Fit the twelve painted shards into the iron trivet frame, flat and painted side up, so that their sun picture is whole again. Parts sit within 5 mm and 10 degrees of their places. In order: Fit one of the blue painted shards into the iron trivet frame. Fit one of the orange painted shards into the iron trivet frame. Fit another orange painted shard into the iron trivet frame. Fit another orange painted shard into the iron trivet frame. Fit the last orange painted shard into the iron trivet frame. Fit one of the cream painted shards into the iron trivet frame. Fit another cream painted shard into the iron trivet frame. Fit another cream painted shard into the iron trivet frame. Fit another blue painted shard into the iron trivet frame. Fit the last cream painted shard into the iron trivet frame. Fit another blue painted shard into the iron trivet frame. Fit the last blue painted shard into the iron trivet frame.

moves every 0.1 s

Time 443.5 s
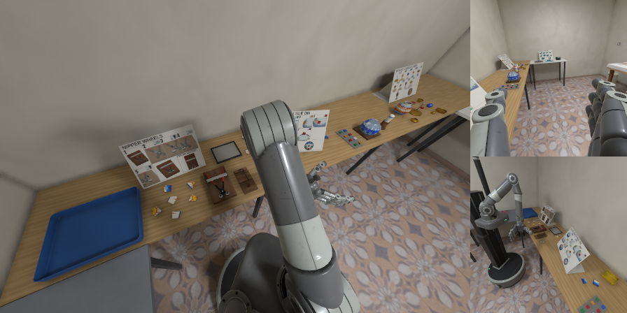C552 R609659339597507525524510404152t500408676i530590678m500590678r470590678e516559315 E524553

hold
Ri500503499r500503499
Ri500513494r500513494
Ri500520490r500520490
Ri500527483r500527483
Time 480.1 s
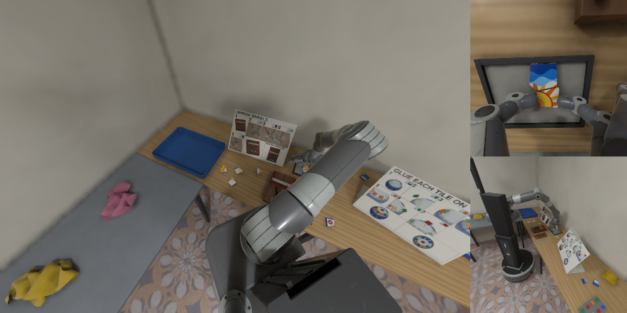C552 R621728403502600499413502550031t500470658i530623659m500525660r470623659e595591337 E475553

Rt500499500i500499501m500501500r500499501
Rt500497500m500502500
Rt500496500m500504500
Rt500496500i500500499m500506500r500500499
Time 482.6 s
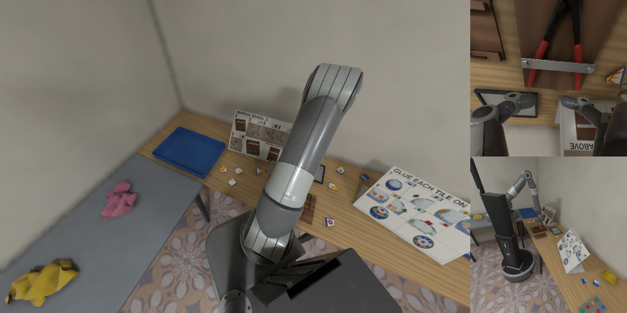C552 R577711380512595530407500536043t500466658i530625657m500532661r470625657e550550339 E475553

R442500510497484497500
R442501514498482498500
R444502517499481498500
R451504520500483498500
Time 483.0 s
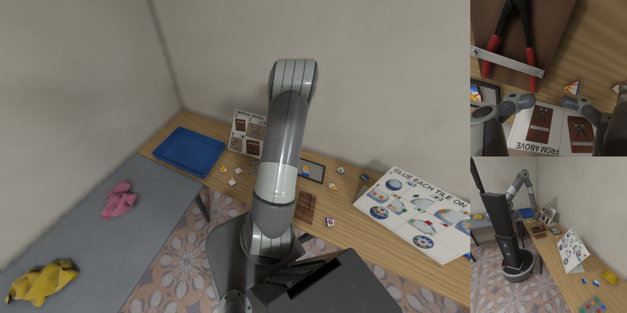C552 R552711385508595530401505510043t500466658i530625657m500532661r470625657e530550345 E475553

R460506521500485499500
R474508518501490499500
R488510513501496500500
R495508507
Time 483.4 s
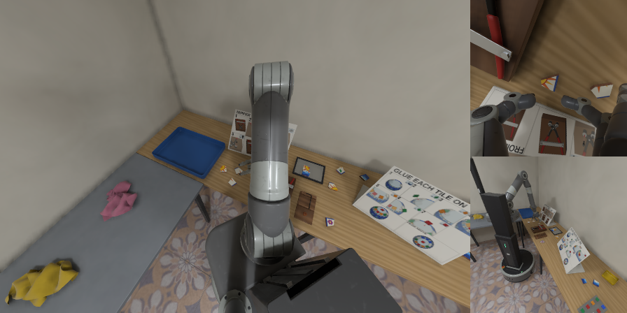C552 R539715393505595531400507495043t500466658i530625657m500532661r470625657e521554349 E475553

hold
hold
hold
R500503502498500500500
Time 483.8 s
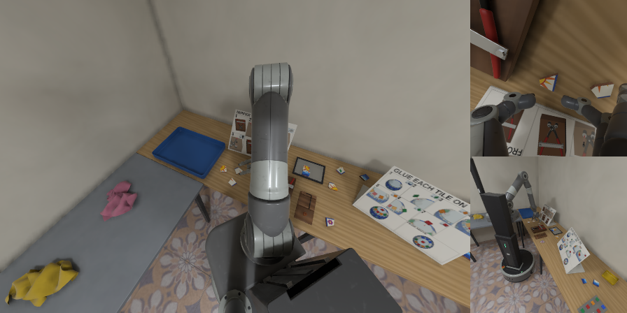C552 R539716394504595531400506495043t500466658i530625657m500532661r470625657e521555350 E475553

R501505503495500501500
R501507504493500501500
R502508506492500501500
R501512508489500502500
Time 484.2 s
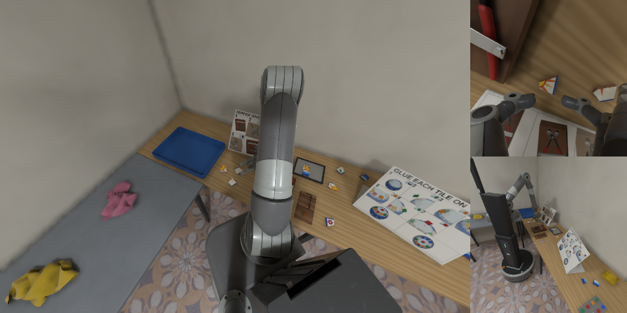C552 R539719395504597522400505494043t500466658i530625657m500532661r470625657e530557352 E475553

R501515509486500502500
R502515509488501503500
R501515507490501503500
R500514504493500501500
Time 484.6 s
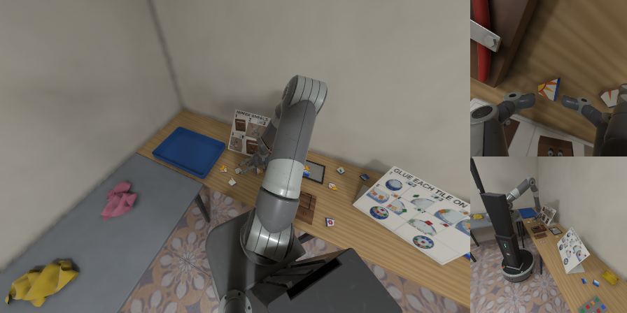C552 R539725398501600506400501495043t500466658i530625657m500532661r470625657e548567355 E475553

R500513502496500501500
R500511501
R501507501
R500503500500500500500
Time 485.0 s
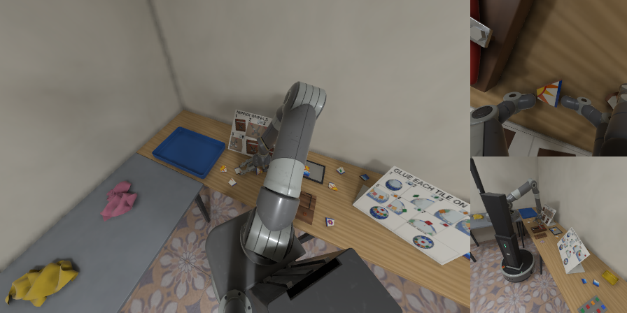C552 R540730399500600500400500494043t500466658i530625657m500532661r470625657e550572358 E475553

hold
hold
R500500500
Rt500506500m500495499
Rm500494499
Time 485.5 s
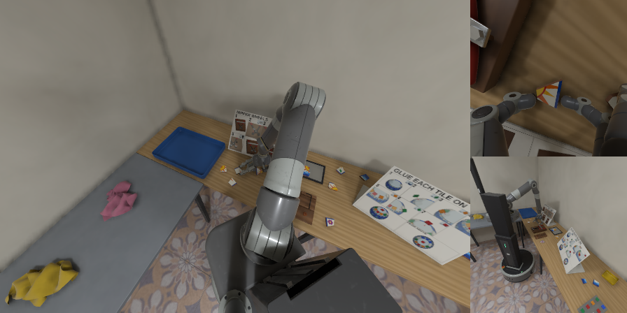C552 R540731399500600500400500494041t500467658i530625657m500531661r470625657e550572358 E475553

Rt500506500
Rt500504500m500495500
Rt500498500m500499500
Rt500501498i500497502m500494497r500497502
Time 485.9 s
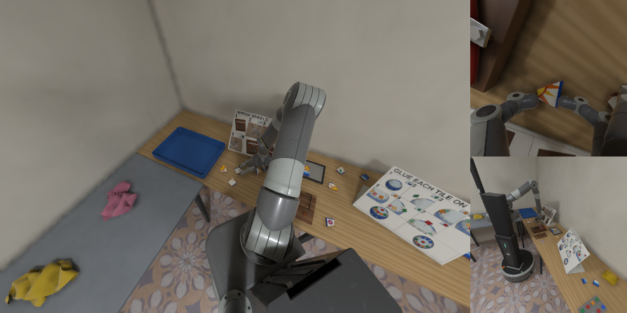C552 R540731399500600500400500494033t500471659i530625657m500527660r470625657e550572358 E475553

Rt500505497i500493506m500490495r500493506
Rt500504498i500493506m500492497r500493506
R500499500t500506498i500492506m500490497r500492506
R500492499t500507497i500492506m500489496r500492506
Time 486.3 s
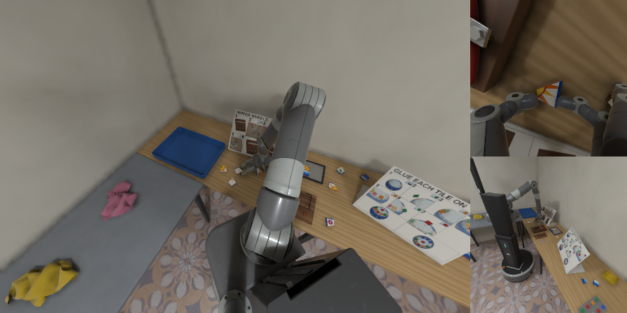C552 R540731399500600500400500494032t500470658i530617663m500526660r470617663e550572358 E475553

R501484497t500508497i500492506m500488496r500492506
R503475492502502500500t500509497i500492505m500487495r500492505
R506470486504505499500t500509496i500493505m500486494r500493505
R511471480506510499500t500510495i500494504m500485493r500494504
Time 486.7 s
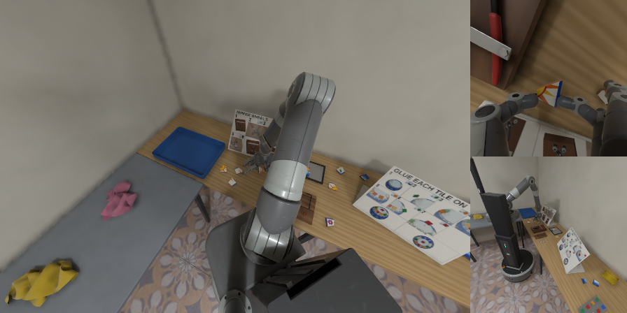C552 R542719395501600505400501500032t500470658i530607670m500526660r470607670e549562351 E475553

R515475477508514499500i500494503m500484493r500494503
R520480477509517499500t500511495i500497502m500484492r500497502
R522485479509519500500i500497502m500483492r500497502
R526489481508521500500i500496502r500496502
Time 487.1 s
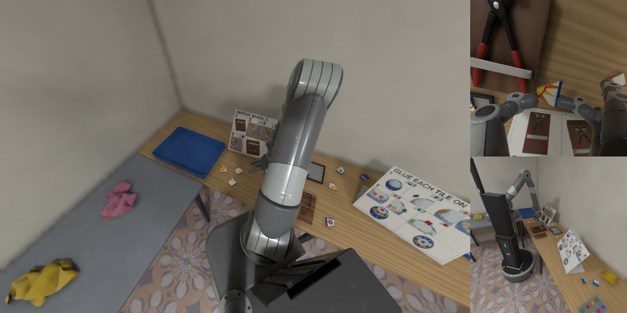C552 R551710385504598518404499528032t500470658i530602673m500526660r470602673e544550342 E475553

R529491483508523500500i500498501r500498501
R534493486508525501500
R537495489507526501500i500498501r500498500
R542496493506527502500
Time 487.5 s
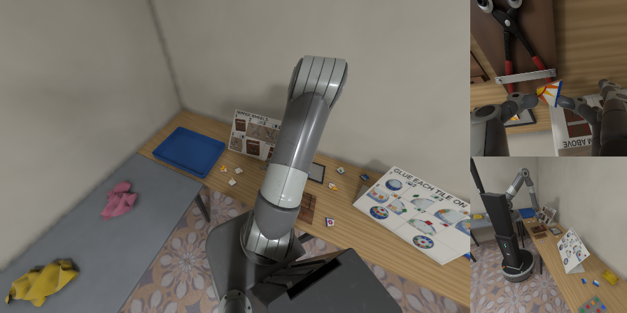C552 R567708380511596526422492563032t500470659i530599675m500525660r470598675e543547338 E475553

R544497498506528503500
R546499502504528503500r500497501
R548500506503527504500
R548501511502526505500
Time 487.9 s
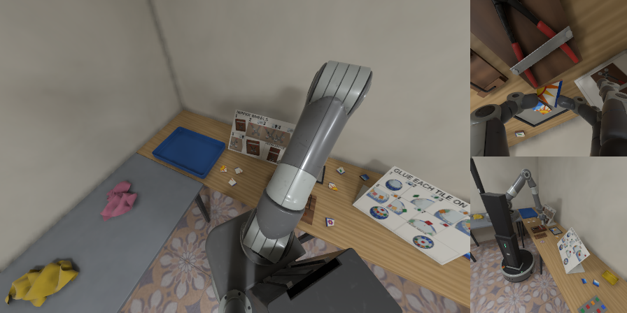C552 R588707381517595526457484589032t500470659i530598675m500525660r470595676e555549335 E475553

R548502514501526506500
R547503517499525507500
R545504519498523508500
R543504521497521508500e524523507
